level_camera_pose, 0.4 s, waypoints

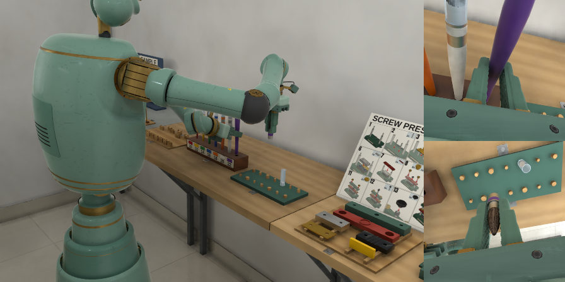R 206 446 1413, 0 100 0, 62 0 -78, 13. L 99 508 1545, 73 37 58, 62 0 -78, 15. Base. Camera 647, 0 33 94, 100 -1 0
R552611603500600500562500422013 L525627636573537558562500422015 B500500500

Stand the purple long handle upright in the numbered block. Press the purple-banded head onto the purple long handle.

R551611603500600500562500422000 L525629637573536558562500422000
